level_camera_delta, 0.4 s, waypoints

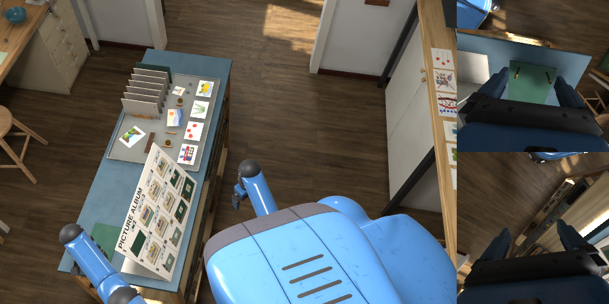R 79 1432 704, 0 100 0, -79 0 -61, 94. L -493 1458 475, 0 100 0, -98 0 19, 94. Base. Camera 1510, 0 84 54, 100 -1 0

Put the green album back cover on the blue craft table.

R500500500 L500518500500500500500 B500500500
